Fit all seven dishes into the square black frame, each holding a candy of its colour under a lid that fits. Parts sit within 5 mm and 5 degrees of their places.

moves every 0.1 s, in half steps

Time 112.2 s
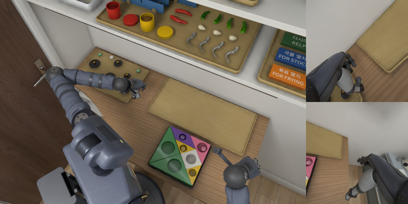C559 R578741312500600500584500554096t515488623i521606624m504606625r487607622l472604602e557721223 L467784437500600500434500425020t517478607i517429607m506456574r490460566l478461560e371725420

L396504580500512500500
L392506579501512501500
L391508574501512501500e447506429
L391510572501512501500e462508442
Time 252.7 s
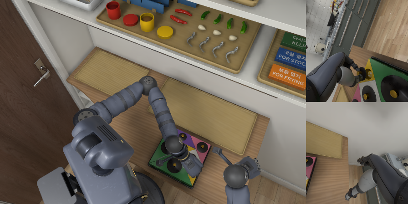C559 R578741312500600500584500554096t515488623i521606624m504606625r487607622l472604602e557720222 L537783323527595517446500584003t515467624i516442626m506456566r490458558l478459553e485730411

L499532501e499512499
L499540501501500499500
L500536500
L500524500
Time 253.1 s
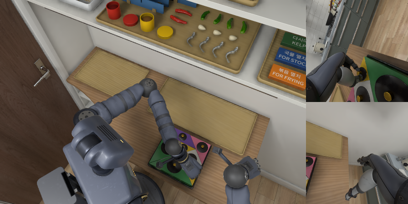C559 R578741312500600500584500554096t515488623i521606624m504606625r487607622l472604602e557720222 L537791323528594518446500584003t515467624i516442626m506456566r490458559l478459553e484734410

L500510500
hold
hold
Lt500496499i500503499
Lt499500500i500501500
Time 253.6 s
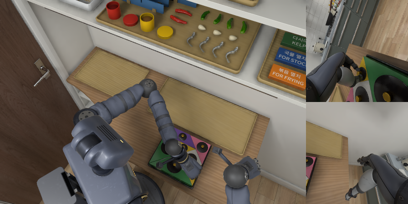C559 R578741312500600500584500554096t515488623i521606624m504606625r487607622l472604602e557720222 L537791323528594518446500584003t515467624i516442626m506456566r490458559l478459553e484735410

Lt500502500i500498500
Lt500503500i500497500
Lt501504500i500496500
Lt500507500i499490500m500500502r500500502l500500502
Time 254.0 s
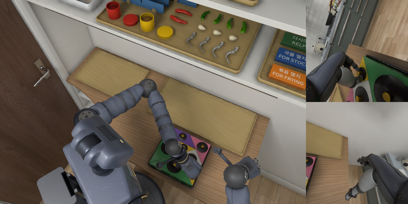C559 R578741312500600500584500554096t515488623i521606624m504606625r487607622l472604602e557720222 L537791323528594518446500584007t515470624i516440625m506456566r490458559l478459553e484735410

Lt500514500i499480499m500499503r500500503l501502503
Lt499518500i499475499m500499504r500500503l501502503
Lt500514500i500484500m500499503l501502503
Li500494500m500501505r500500502l500500502
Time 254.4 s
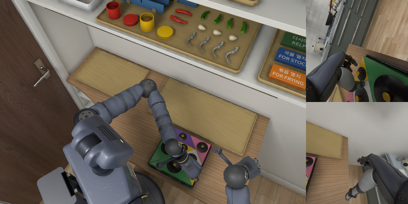C559 R578741312500600500584500554096t515488623i521606624m504606625r487607622l472604602e557720222 L537791323528594518446500584037t515488625i515416625m506455570r490458562l479461557e484735410

Lt500502500r500500502l500500502
Lr500500502
Li500501500l500500501
Lr500501501l500499501
Lr500501501
hold
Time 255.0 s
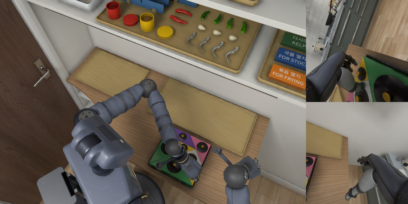C559 R578741312500600500584500554096t515488623i521606624m504606625r487607622l472604602e557720222 L537791323528594518446500584038t515490625i515417625m506456574r490459565l478461559e484735410

L499486501r500501501
L494462503499498501500
L489444523499492504500
L481440555494484508500
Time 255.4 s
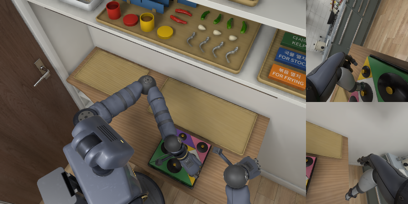C559 R578741312500600500584500554096t515488623i521606624m504606625r487607622l472604602e557720222 L536783327525595518442500582038t515490625i515417625m506456574r490460566l478461559e483730412

L477440582491478511500
L473440595490474513500
L473438597487472513500e419458563
L473436597487472513500
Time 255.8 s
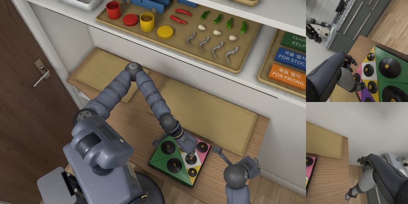C559 R578741312500600500584500554096t515488623i521606624m504606625r487607622l472604602e557720222 L529769347513598513427501569038t515490625i515417625m506456574r490460566l478461559e468722426

L473434597487474513500
L473436597487474513500
L474440593489474511500
L476448583489476508500
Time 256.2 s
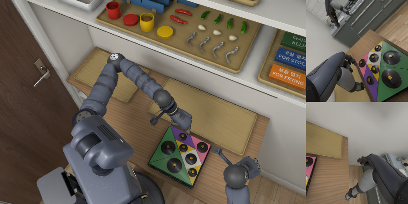C559 R578741312500600500584500554096t515488623i521606624m504606625r487607622l472604602e557720222 L523756367504600505415501553038t515490625i515417625m506456574r490460566l478461559e448716435

L480458568490482507500
L487468549493486504500
L493480530497492503500
L497492511
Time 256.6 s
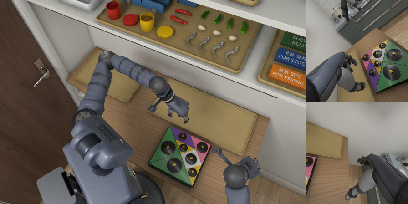C559 R578741312500600500584500554096t515488623i521606624m504606625r487607622l472604602e557720222 L520750376501600500411501546038t515490625i515417625m506456574r490460566l478461559e438714438

hold
hold
hold
hold
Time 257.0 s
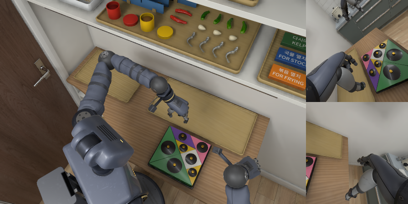C559 R578741312500600500584500554096t515488623i521606624m504606625r487607622l472604602e557720222 L520750376500600500411500546038t515490625i515417625m506456574r490460566l478461559e438714438

hold
hold
hold
hold
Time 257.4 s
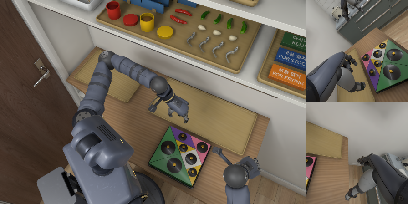C559 R578741312500600500584500554096t515488623i521606624m504606625r487607622l472604602e557720222 L520750376501600500411500546038t515490625i515417625m506456574r490460566l478461559e438714438

hold
hold
hold
hold
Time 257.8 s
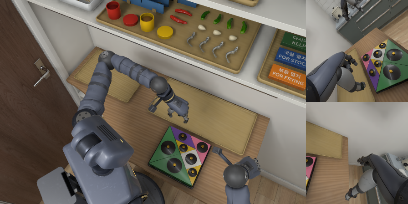C559 R578741312500600500584500554096t515488623i521606624m504606625r487607622l472604602e557720222 L520750376501600500411500546038t515490625i515417625m506456574r490460566l478461559e438714438

done
